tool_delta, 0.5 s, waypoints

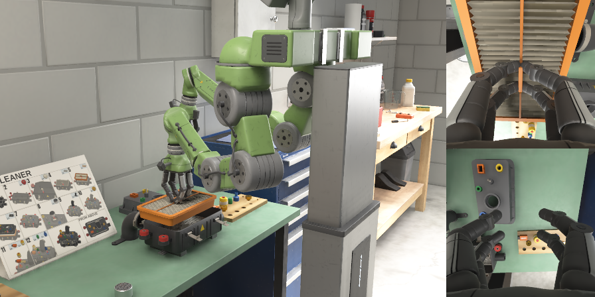R -156 419 1942, -17 98 12, 58 0 82, 53, tips 18 -34 146, 18 35 147, -18 34 146, -18 -34 146. L -146 535 1587, 0 100 0, -82 0 57, 0, tips 18 7 145, 18 -7 146, -18 -7 146, -18 8 145. Base. Camera 1480, 0 23 97, 100 -1 0

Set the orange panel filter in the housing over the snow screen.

R500500500500500500499t500500500i500500500m500500500r500499500 L473494505500499500500t500464473i500548456m500547457r500453459 B500500500
